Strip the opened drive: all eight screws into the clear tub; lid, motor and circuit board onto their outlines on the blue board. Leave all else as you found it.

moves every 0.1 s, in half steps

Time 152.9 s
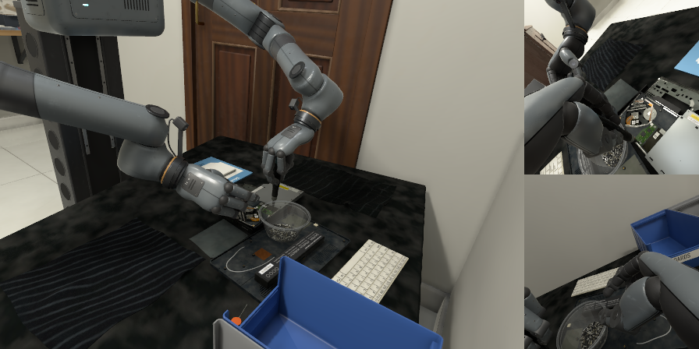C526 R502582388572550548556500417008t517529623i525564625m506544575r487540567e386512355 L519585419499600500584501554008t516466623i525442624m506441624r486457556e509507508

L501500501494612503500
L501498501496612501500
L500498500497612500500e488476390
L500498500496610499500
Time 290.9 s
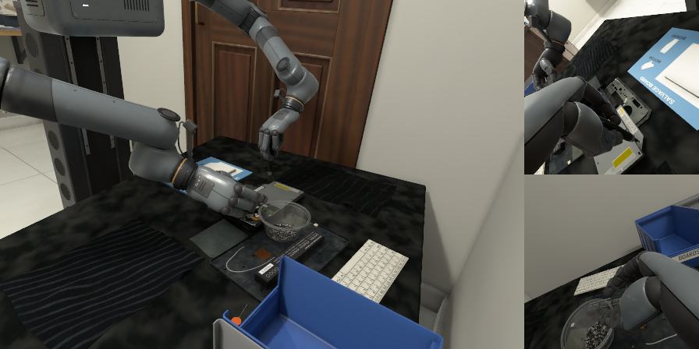C526 R507584391572550548556500417008t517529623i525563625m506544575r487540566e391514357 L516588460503600497561501579008t516466623i524442624m506441624r486457556e496499549

L496500493500408497500
L499500496499418499500e459500539
L500500497497422500500e431542539
L503500503496420499500e400582533
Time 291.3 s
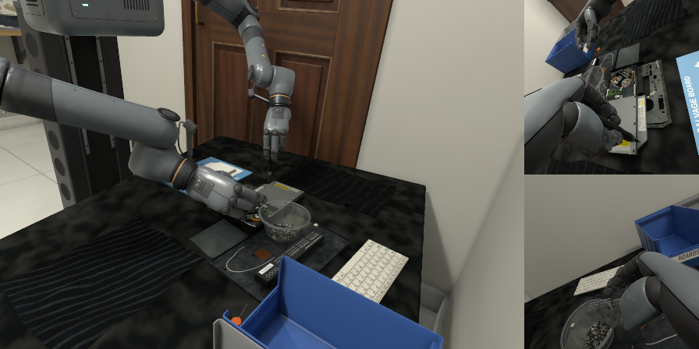C526 R507584390572550548556500417008t517529623i525563625m506544575r487540566e390514357 L516587459504600499502501600008t516466623i524442624m506441624r486457556e486500558

L507502510497414497500
L503502506500404497500
L497502497503394497500
L497502494503388497500
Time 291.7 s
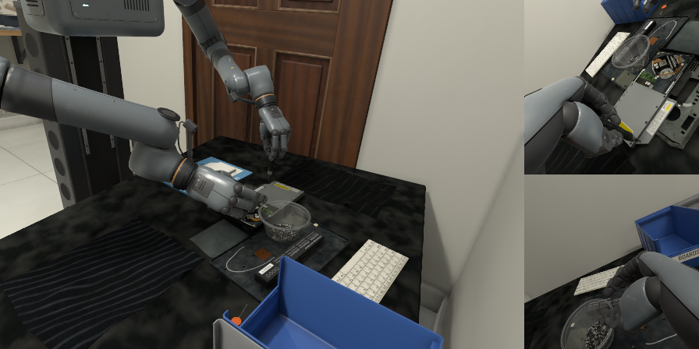C526 R506584391572550548556500417008t517529623i525563625m506544575r487540566e390514357 L517587460503600501436501577008t516466623i524442624m506441624r486457556e457525555

L500502494503384497500
R500500500 L500502494503380497500
L499504496503382497500t506464482e452552372
L500498497503406497500e503526417
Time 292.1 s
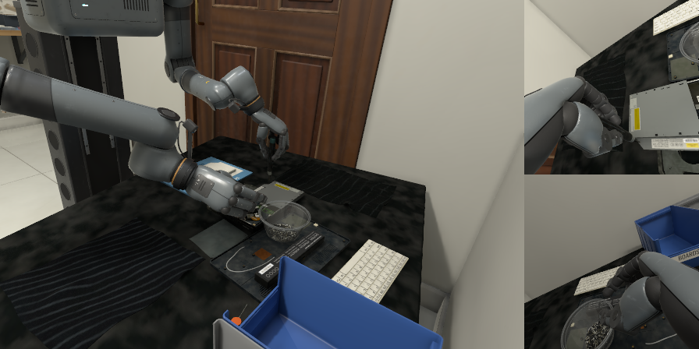C526 R506584391572550548556500417008t517529623i525563625m506544575r487540566e390514357 L517587459501600504400501501008t516466623i524442624m506441624r486457556e437542529

L503492500501438499500e526514453
L503492500501502501500e527496515
L499492496503566503500e532476576
L497496497501600504500e542458606
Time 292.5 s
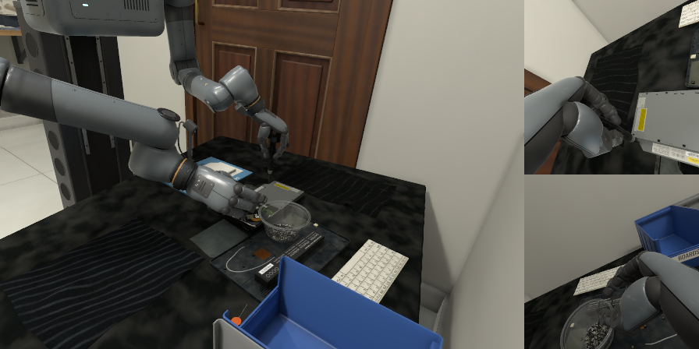C526 R506584390572550548556500417008t517529623i525563625m506544575r487540566e390514357 L518585458501600505400501498008t516466623i524442624m506441624r486457556e443541531

L500498500500608506500
L501498501499610507500
L501496501497610506500e601406594
L503496503496606504500
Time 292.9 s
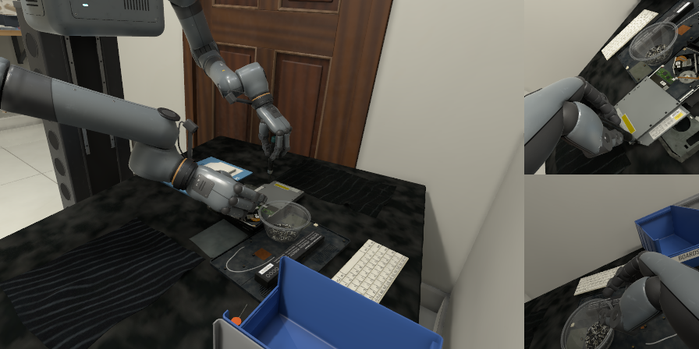C526 R506584391572550548556500417008t517529623i525563625m506544575r487540566e390514357 L517586459501600505430497571008t516466623i524442624m506441624r486457556e459526553

L506498508494600506500
L507496507494592506500
L504494499496586504500
L500494492496582504500
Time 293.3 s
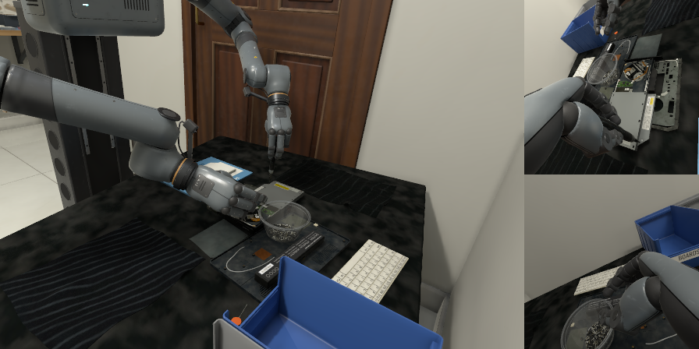C526 R507584391572550548556500417008t517529623i525563625m506544575r487540566e390514357 L518586459501600502494498600008t516466623i524442624m506441624r486457556e486501558

L497496494496582504500
L494496494494586503500
L496498499493594504500
L503500506494604506500
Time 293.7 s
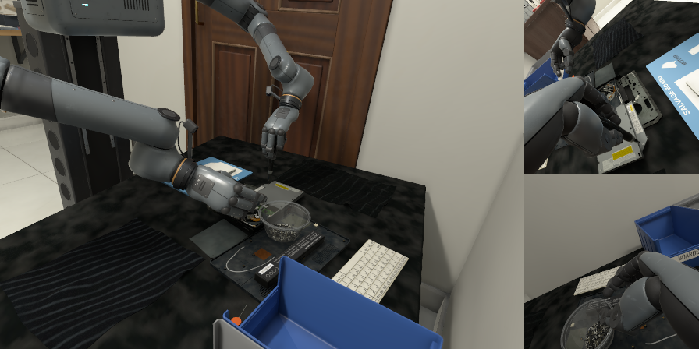C526 R506584391572550548556500417008t517529623i525563625m506544575r487540566e390514357 L517586459500600499555500584008t516466623i524442624m506441624r486457556e497498549

L504498504494608506500
L503498500496610504500
L503500500497608503500e537518413
L503500500496610501500
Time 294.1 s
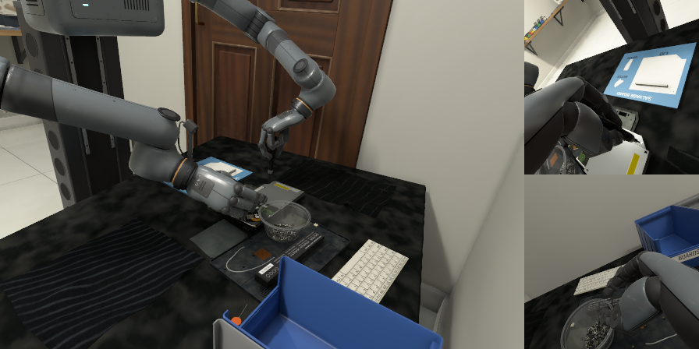C526 R507584391572550548556500417008t517529623i525563625m506544575r487540566e390514357 L518587460496600498598504518008t516466623i524442624m506441624r486457556e504504532

L501498501496610501500
L500498500497610500500
L499500499497588497500
L497504500497556497500
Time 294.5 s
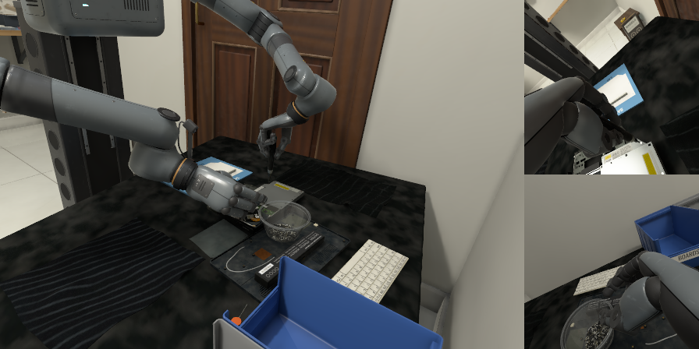C526 R506584390572550548556500417008t517529623i525563625m506544575r487540566e390514357 L518587460495600498584503446008t516466623i524442624m506441624r486457556e508505519

L496504501499528499500
L499504501499510499500
hold
L499502499
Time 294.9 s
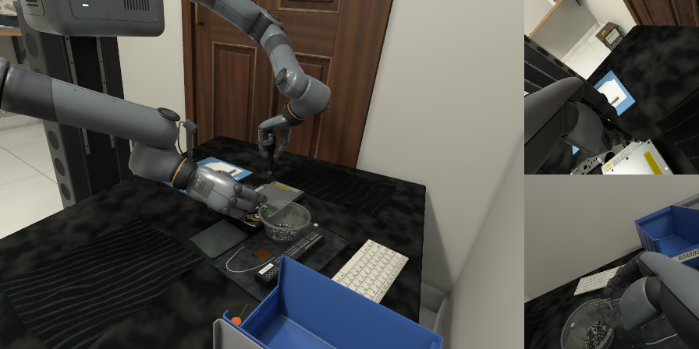C526 R506584391572550548556500417008t517529623i525563625m506544575r487540566e390514357 L518587461496600497576501435008t516466623i524442624m506441624r486457556e508506519

L499500499
hold
hold
hold
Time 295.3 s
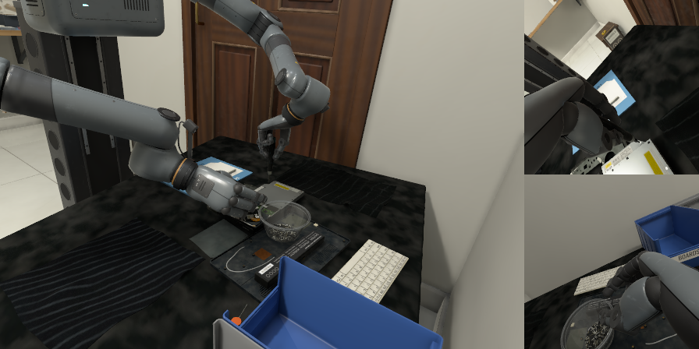C526 R506584391572550548556500417008t517529623i525563625m506544575r487540566e390514357 L518588461496600497576501436008t516466623i524442624m506441624r486457556e508506519

hold
hold
hold
L500502500500482500500e501496504
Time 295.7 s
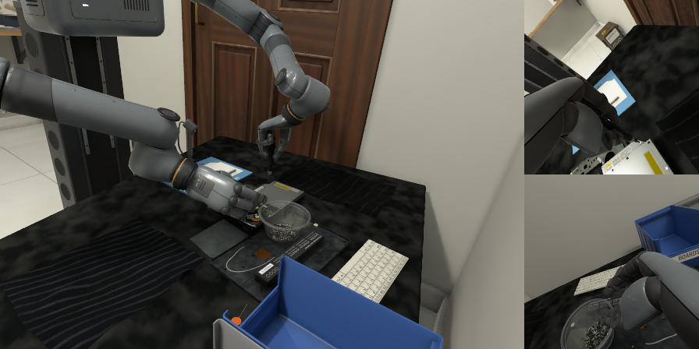C526 R506584391572550548556500417008t517529623i525563625m506544575r487540566e390514357 L518587461496600497576501436008t516466623i524442624m506441624r486457556e508506519

L499504501500458500500
L499502501500424500500
L497502503500396500500
L497500503500386500500
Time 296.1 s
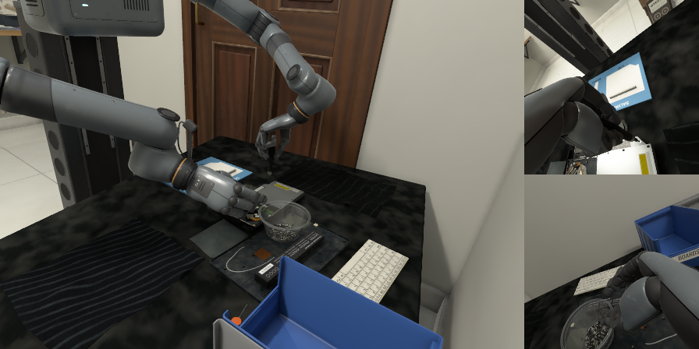C526 R506584390572550548556500417008t517529623i525563625m506544575r487540566e390514357 L518588461498600496599501483008t516466623i524442624m506441624r486457556e506505527

L497500503500382500500
L494502500499380499500e463474592
L493502499499382499500
L494500497499390499500
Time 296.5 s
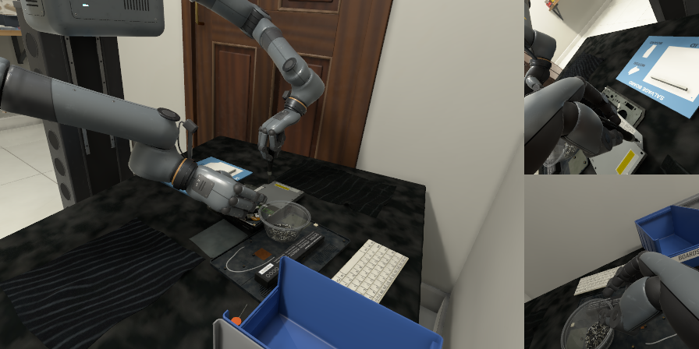C526 R506584391572550548556500417008t517529623i525563625m506544575r487540566e390514357 L517588461502600496576501565008t516466623i524442624m506441624r486457556e498501545

L494500494501400499500
L496500493501408499500
L499500496499416499500e459498541
L499500499496420499500e430542540
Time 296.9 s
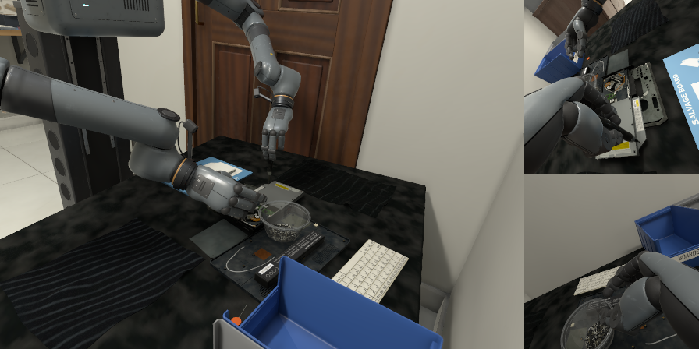C526 R506584390572550548556500417008t517529623i525563625m506544575r487540566e390514357 L516587460504600500516500599008t516466623i524442624m506441624r486457556e491497556

L503500503497420497500e397584533
L507502507500414497500t507464482
L504502504500404497500
L497502500500394497500
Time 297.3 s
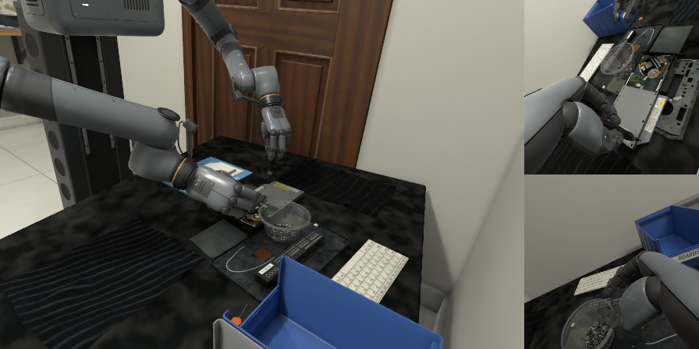C526 R506584391572550548556500417008t517529623i525563625m506544575r487540566e390514357 L517587460503600501453501588008t517466623i524442624m506441624r486457556e466518559

L496502496501388496500
L499502493503382497500
L500502494503382497500
L500504497503384497500e458550377
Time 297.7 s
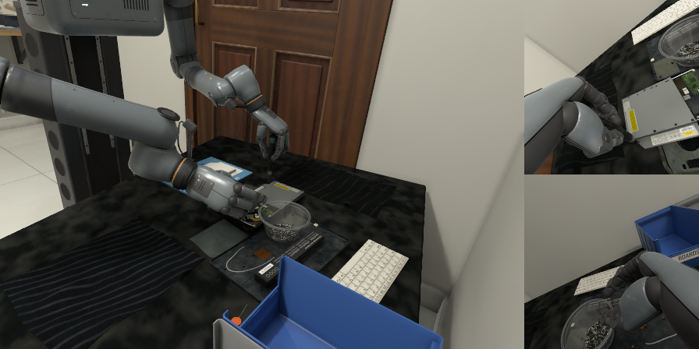C526 R506584391572550548556500417008t517529623i525563625m506544575r487540566e390514357 L517586459502600503402501522008t517466623i525442624m506441624r486457556e438540535

L501498499503406497500e508528418
L503492500501438499500e525514455
L503492500501500501500e527498512
L499494496503568503500e530476578
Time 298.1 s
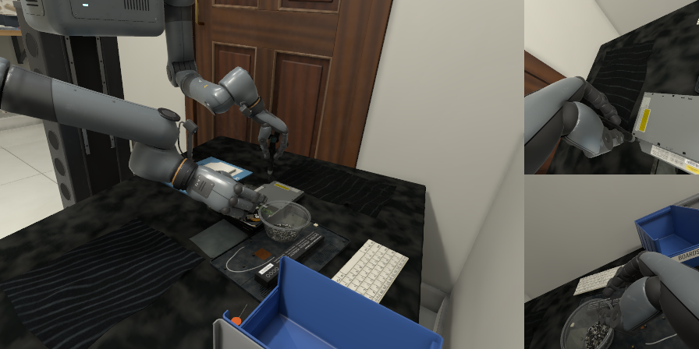C526 R507584390572550548556500417008t517529623i525563625m506544575r487540566e390514357 L518585458500600505402501481008t517466623i525442624m506441624r486457556e441543526

L497496500503600506500
L500496500500608506500e558442610
L501498499497610506500
L501498501497610506500
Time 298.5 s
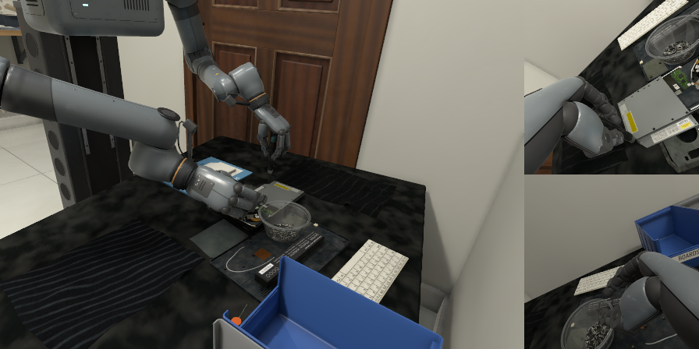C526 R506584391572550548556500417008t517529623i525563625m506544575r487540566e390514357 L517586458501600506417498555008t517466623i525442624m506441624r486457556e453532548

L503496506497606506500
L506496508494600506500
L507496504494594506500
L504496499496588504500
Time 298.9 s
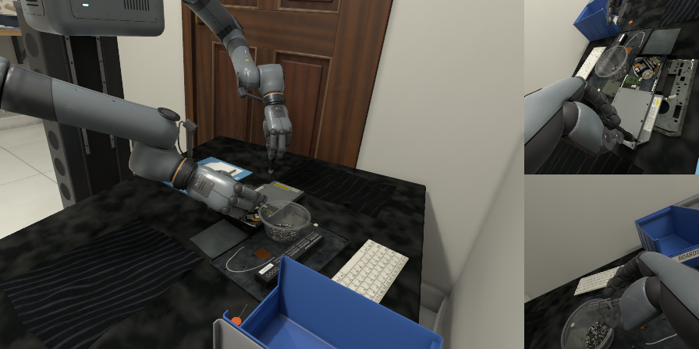C526 R507584391572550548556500417008t517529623i525563625m506544575r487540566e390514357 L518586459501600503478497597008t517466623i525442624m506441624r486457556e479507559

L500496494496582504500e599412468
L497494494494582503500
L494496494494582503500
L496498499496590504500t505464481
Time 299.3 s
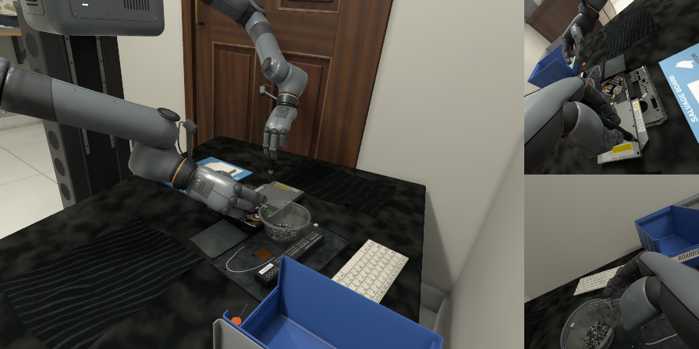C526 R506584390572550548556500417008t517529623i525563625m506544575r487540566e390514357 L517586459501600501531499595008t517466623i525442624m506441624r486457556e495496551

L503500506494600506500
L506498506494608506500
L504498501494612506500
L503498500496610504500
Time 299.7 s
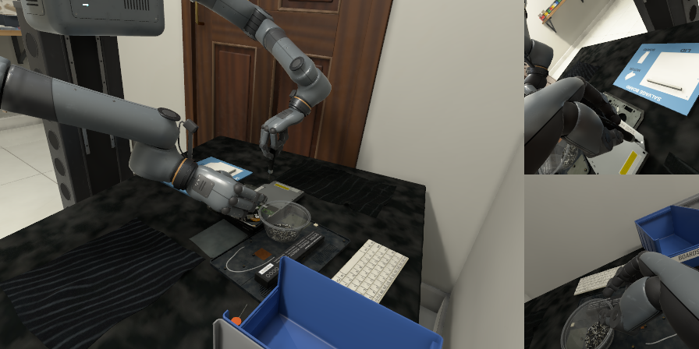C526 R507584391572550548556500417008t517529623i525563625m506544575r487540566e390514357 L518586460497600497592504539008t517466623i525442624m506441624r486457556e502503537

L503500500497608503500e533512415
L500500500497610500500
L500500500496608499500
L499500501496590499500t504464482
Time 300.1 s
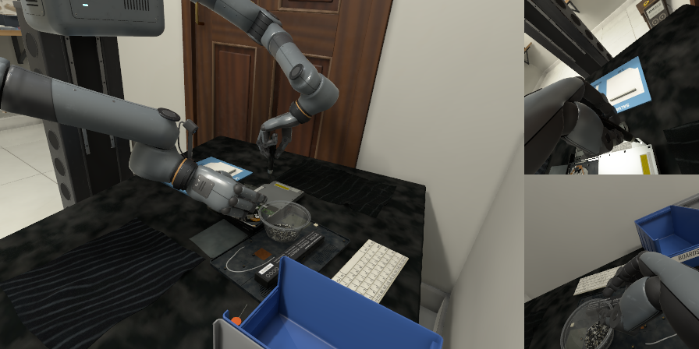C526 R506584390572550548556500417008t517529623i525563625m506544575r487540566e390514357 L518587460495600498591504460008t517466623i525442624m506441624r486457556e508505521

L497502500497560497500
L497504500499532496500
L499504501
hold
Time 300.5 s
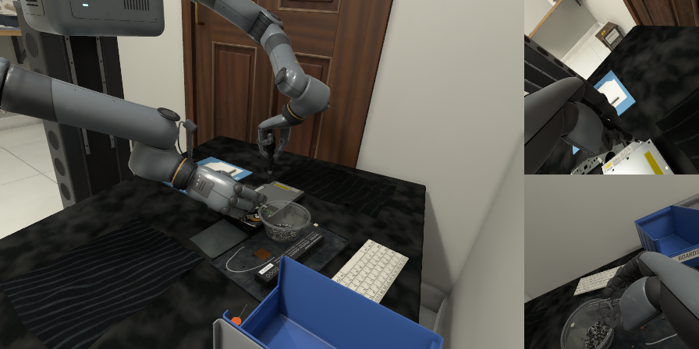C526 R506584391572550548556500417008t517529623i525563625m506544575r487540566e390514357 L518587461496600497576501435008t517466623i525442624m506441624r486457556e508505519

L499502499
hold
hold
hold
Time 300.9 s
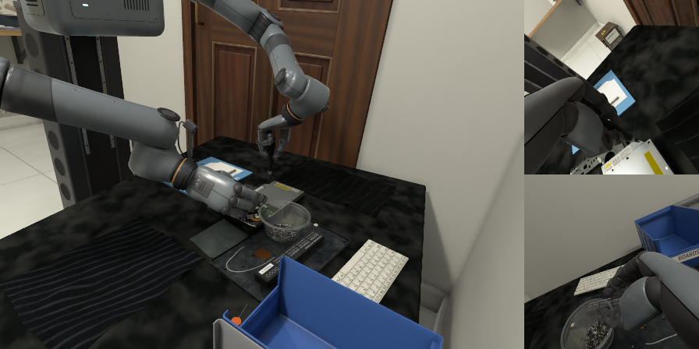C526 R506584391572550548556500417008t517529623i525563625m506544575r487540566e390514357 L518587460496600497576501435008t517466623i525442624m506441624r486457556e508505519

hold
L500498500
L500496500
L500498500
hold
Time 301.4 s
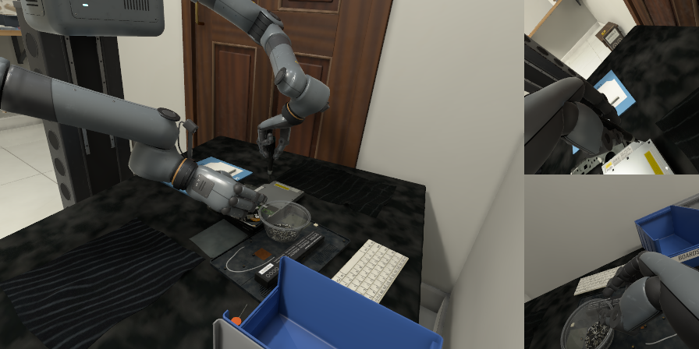C526 R506584391572550548556500417008t517529623i525563625m506544575r487540566e390514357 L518587460496600497576501435008t517466623i525442624m506441624r486457556e508505519

L499502499
hold
hold
hold
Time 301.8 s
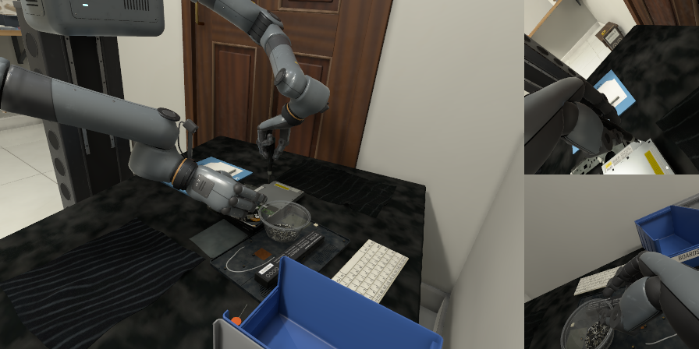C526 R506584391572550548556500417008t517529623i525563625m506544575r487540566e390514357 L518587460496600497576501435008t517466623i525442624m506441624r486457556e508505518

hold
hold
hold
hold
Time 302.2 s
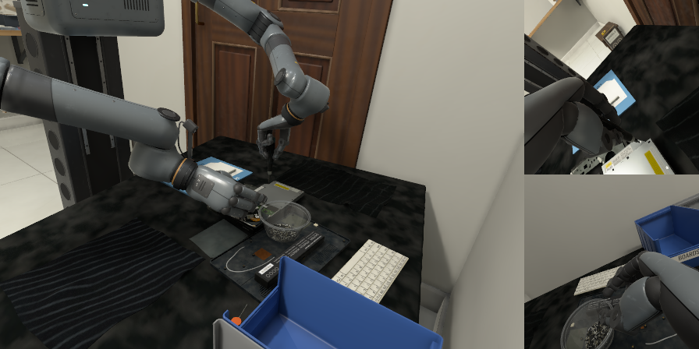C526 R506584391572550548556500417008t517529623i525563625m506544575r487540566e390514357 L518587460496600497576501435008t517466623i525442624m506441624r486457556e508505518

hold
L500498503
L500496503
hold
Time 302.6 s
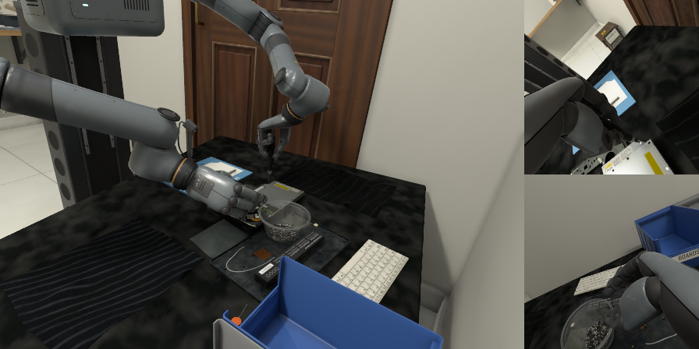C526 R506584391572550548556500417008t517529623i525563625m506544575r487540566e390514357 L518587461496600497576501435008t517466623i525442624m506441624r486457556e508505519

L500502500
hold
hold
hold
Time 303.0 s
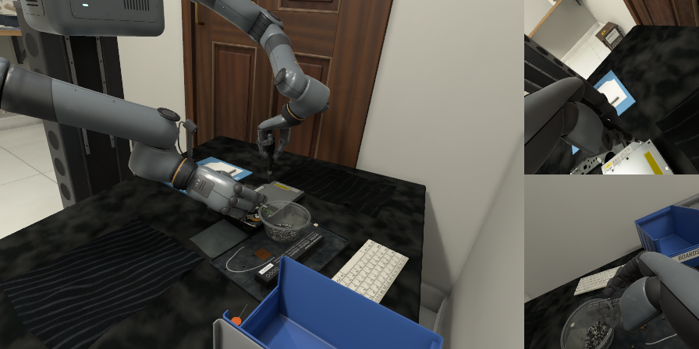C526 R506584391572550548556500417008t517529623i525563625m506544575r487540566e390514357 L518587461496600497576501435008t517466623i525442624m506441624r486457556e508505519

L499498499
L499496499
hold
L500502500
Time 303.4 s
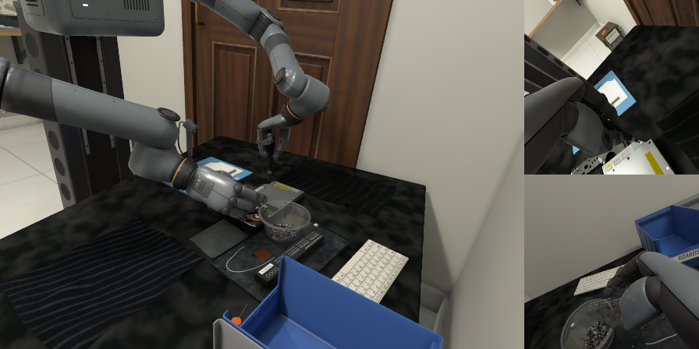C526 R506584391572550548556500417008t517529623i525563625m506544575r487540566e390514357 L518587460496600497576501435008t517466623i525442624m506441624r486457556e508505519

hold
hold
hold
L500502500
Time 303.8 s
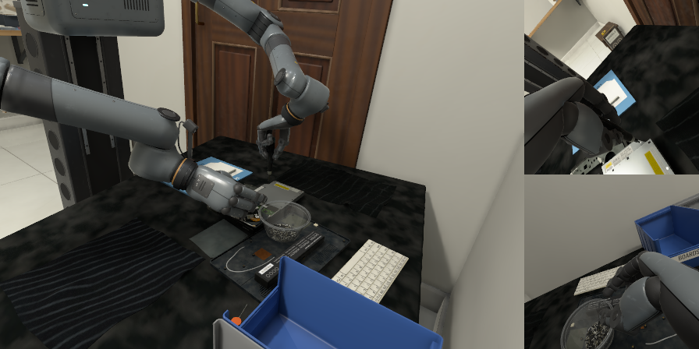C526 R506584391572550548556500417008t517529623i525563625m506544575r487540566e390514357 L518588460496600497576501435008t517466623i525442624m506441624r486457556e508505519

hold
L500502500500500503500
hold
L500502500500500500500
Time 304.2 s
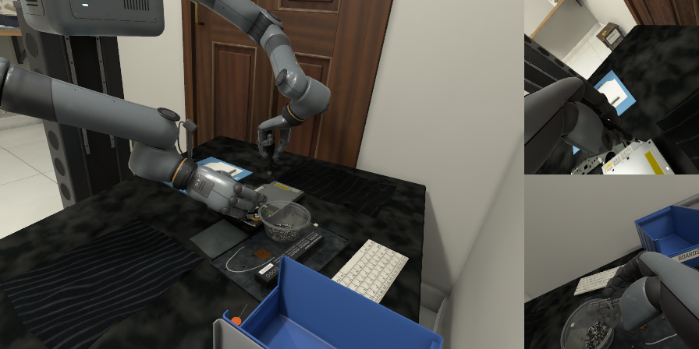C526 R506584391572550548556500417008t517529623i525563625m506544575r487540566e390514357 L518588460495600497576502435008t516466623i525442624m506441624r486457556e508506518

hold
L499502501500498500500
L500502503500482500500
L501502501500458500500
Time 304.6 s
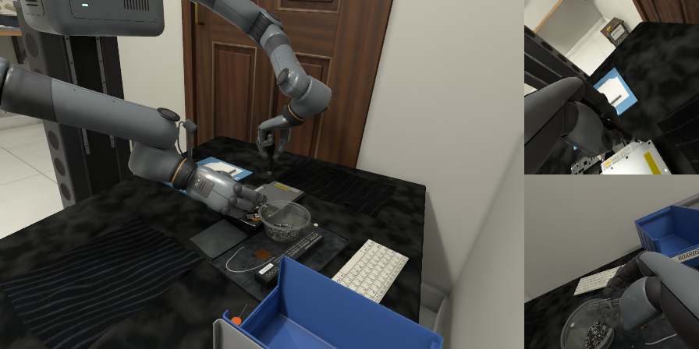C526 R506584391572550548556500417008t517529623i525563625m506544575r487540566e390514357 L518588460496600497582502443008t516466623i525442624m506441624r486457556e508506519

L500502503500428500500e492496537
L499502504500402500500
L496500504500390500500
L496500501500386500500
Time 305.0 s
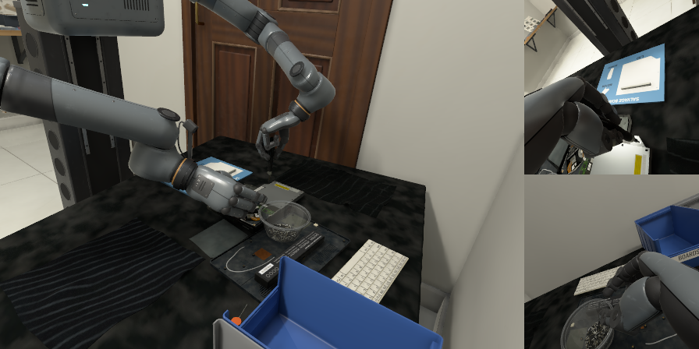C526 R506584391572550548556500417008t517529623i525563625m506544575r487540566e390514357 L517588461499600495599502512008t516466623i525442624m506441624r486457556e504505530

L496500501499386499500e464478588
L494500500499386499500
L494500497500388500500
L496502496501392499500
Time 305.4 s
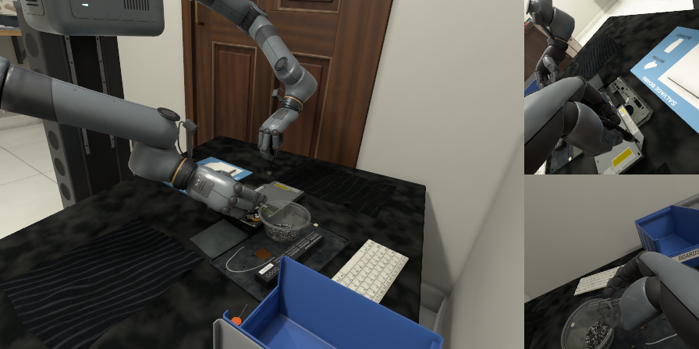C526 R506584391572550548556500417008t517529623i525563625m506544575r487540566e390514357 L516588460503600497557501582008t516466623i525442624m506441624r486457556e496499548

L496502496500404497500
L496500496499418499500
L500500500497426500500e451520536
L504502501496430499500
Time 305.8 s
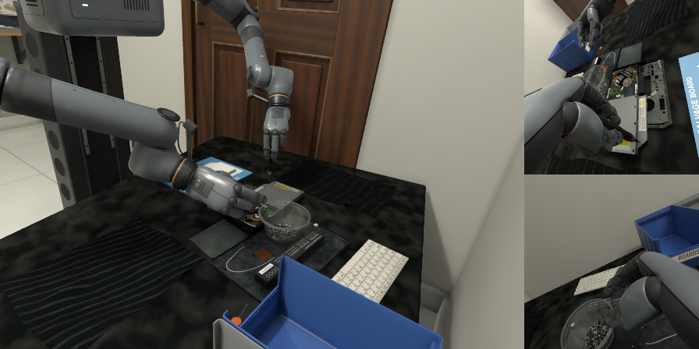C526 R506584391572550548556500417008t517529623i525563625m506544575r487540566e390514357 L516587460504600499500501600008t516466623i525442624m506441624r486457556e488498558

L503502503499422499500e393594524
L500502503500414497500
L501502501500410497500
L499502499500410497500
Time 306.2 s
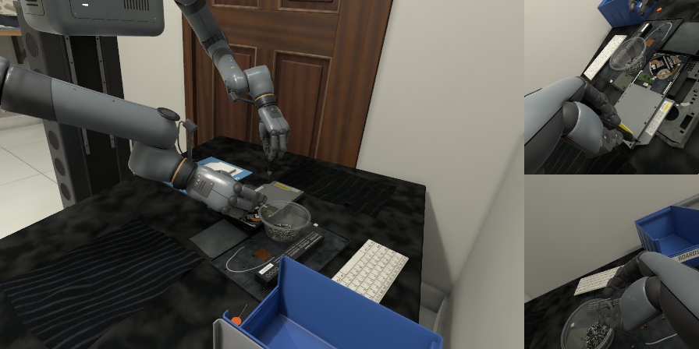C526 R506584391572550548556500417008t517529623i525563625m506544575r487540566e390514357 L517587460504600501440502580008t516466623i525442624m506441624r486457556e463520558

L500502497501414499500
L501502499503416497500
L501502499503416497500
L500502497501418499500
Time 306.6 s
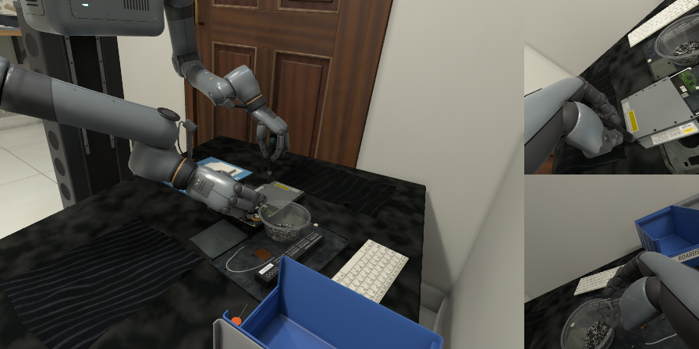C526 R506584391572550548556500417008t517529623i525563625m506544575r487540566e390514357 L517586459503600504405502530008t516466623i525442624m506441624r486457556e441537541

L500502497501422499500e462536410
L501502499501422499500e488528421
R500500500 L500498500501432499500e516518446
L501492501503448500500e534510469
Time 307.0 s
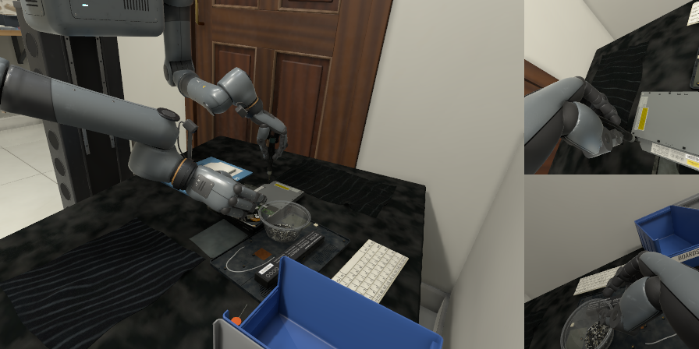C526 R506584391572550548556500417008t517529623i525563625m506544575r487540566e390514357 L517586459501600505402502483008t516466623i525442624m506441624r486457556e438543525

L501486501501470501500e527504484
L500482500500488500500
L500486500
L500494500
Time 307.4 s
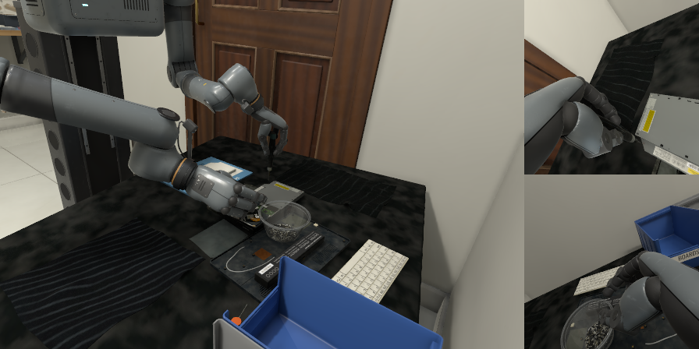C526 R506584391572550548556500417008t517529623i525563625m506544575r487540566e390514357 L517583459500600505405502469008t516466623i525442624m506441624r486457556e441544523

hold
hold
L500500497500546503500
L501500496500592506500e528468600
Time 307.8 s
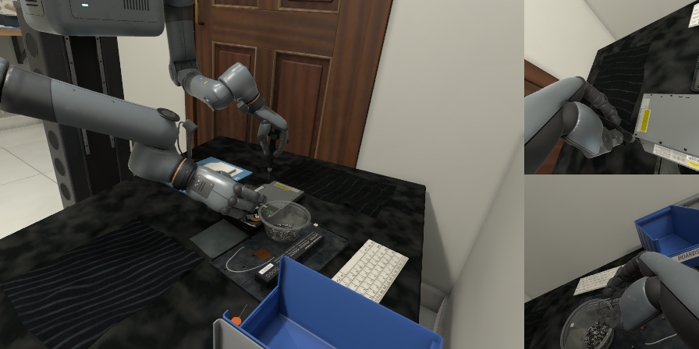C526 R506584390572550548556500417008t517529623i525563625m506544575r487540566e390514357 L517583458500600506400501492008t516466623i525442624m506441624r486457556e442543526

L501500499500608508500
L503500500499610510500e563438610
L503500500497610509500
L501498501496608507500
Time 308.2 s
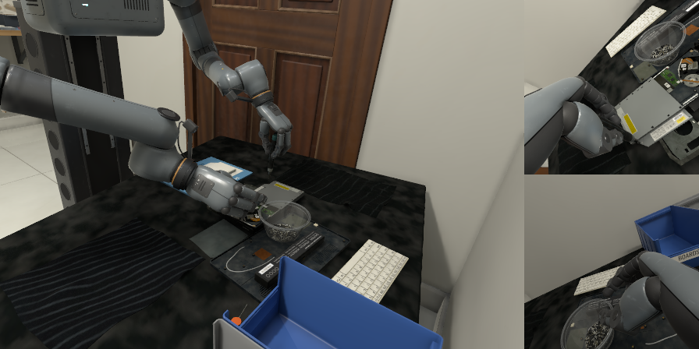C526 R506584391572550548556500417008t517529623i525563625m506544575r487540566e390514357 L518584458499600506426495567008t516466623i525442624m506441624r486457556e455530549

L503498506494604506500e615390571
L509498508494600506500
L507498504494594506500
L503496497493590504500e603408484
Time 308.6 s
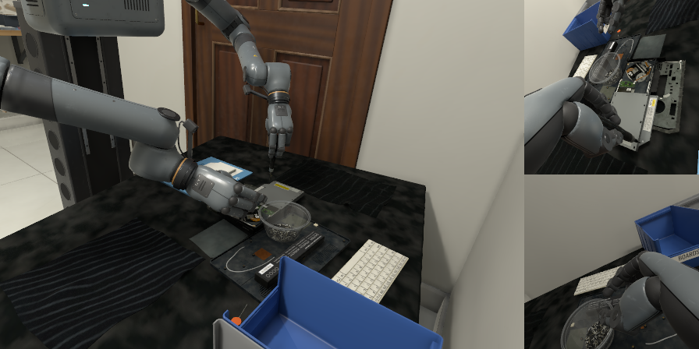C526 R506584391572550548556500417008t517529623i525563625m506544575r487540566e390514357 L518585459500600504490496599008t516466623i525442624m506441624r486457556e481506559

L497498494494588506500
L494498494494590506500
L496498496493596507500
L500500503493602507500
